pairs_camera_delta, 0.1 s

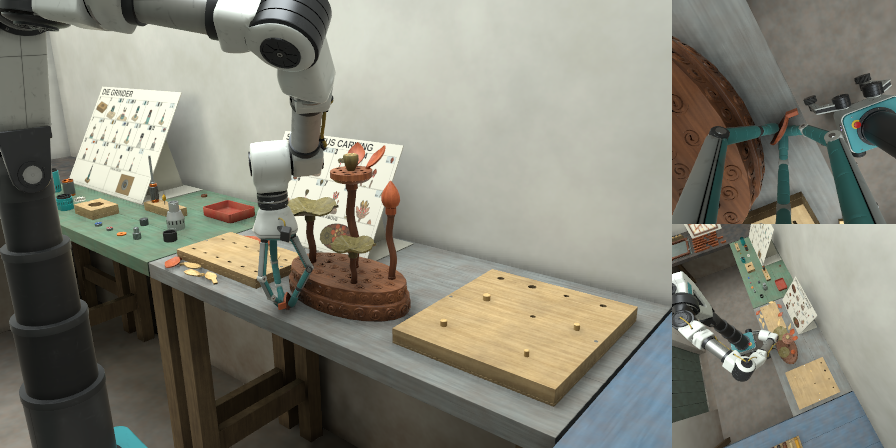R -107 159 1240, 7 95 30, -98 1 19, 4, tips 0 -16 198, 4 1 199, -5 2 199. Base. Camera 543, -4 -95 -31

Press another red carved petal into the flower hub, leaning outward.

grip=-2 thumb thumb_x=+0 thumb_y=+5 thumb_z=-1 index index_x=-10 index_y=-5 index_z=-4 middle middle_x=+9 middle_y=-4 middle_z=-4
